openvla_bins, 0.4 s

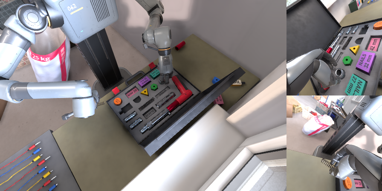R -245 47 765, 7 46 88, -28 -84 46, 10, tips 16 33 124, 25 60 125, 6 60 124, -13 41 58. L 106 -97 827, 7 45 89, -16 -87 46, 33, tips 17 -22 123, 26 -72 125, 6 -72 124, -13 -42 61. Base. Camera 758, -7 -45 -89

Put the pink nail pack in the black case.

176 115 130 135 172 213 0 128 128 128 128 128 128 128 128 128 128 129 127 177 111 77 128 134 140 211 128 146 128 130 111 128 128 110 128 128 129 131 128 128 128
